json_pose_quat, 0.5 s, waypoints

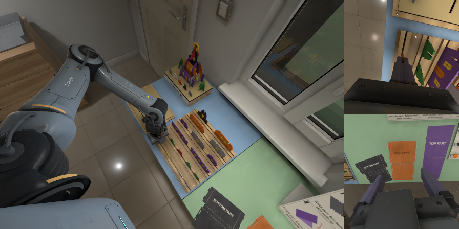R 370 -385 254, 0 0 -100, 0 -100 0, 94. L 312 268 66, 0 1 -100, 99 -14 -1, 3. Base. Head 47 63. Camera 203 47 838, 31 34 -89, 74 -68 0
{"right": {"position": [0.370, -0.385, 0.254], "rotation": [0.002, -1.000, 0.000, -0.001], "gripper": 0.094}, "left": {"position": [0.312, 0.268, 0.066], "rotation": [0.004, -0.756, -0.654, 0.000], "gripper": 0.003}, "base": [0.000, 0.000, 0.000], "head": [0.828, 1.098]}

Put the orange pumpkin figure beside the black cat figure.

{"right": {"position": [0.371, -0.385, 0.254]}, "left": {"position": [0.342, 0.464, 0.106], "rotation": [0.004, -0.756, -0.654, -0.001], "gripper": 0.000}, "head": [0.827, 1.098]}
